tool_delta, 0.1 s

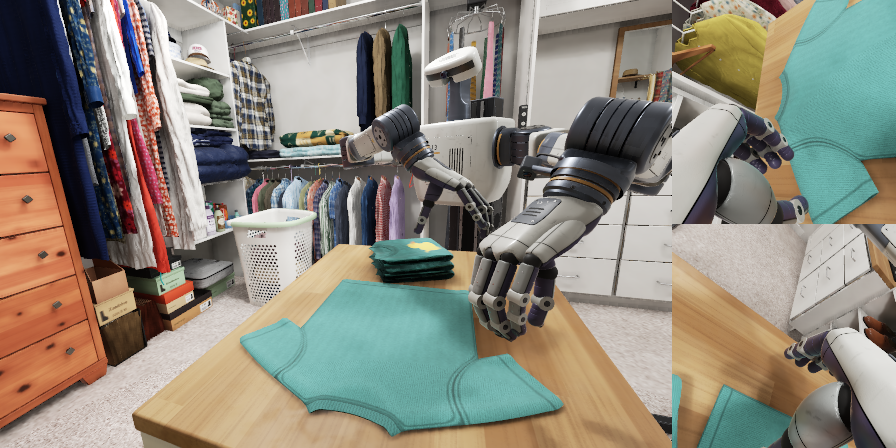R 208 149 553, -4 99 -11, 87 -2 -48, 96, tips 15 -12 123, 21 106 124, 4 106 125, -13 107 122, -28 104 102. L 194 190 311, 1 99 -10, 99 0 12, 35, tips 15 -22 124, 21 -72 126, 4 -72 125, -12 -73 122, -28 -75 109. Base. Camera 282, -1 22 98, 100 5 0

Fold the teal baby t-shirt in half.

R501497501502501500500t500500500 L500500500500500500501t500500500i500500500m500500500r500500500l500500500 B500500500
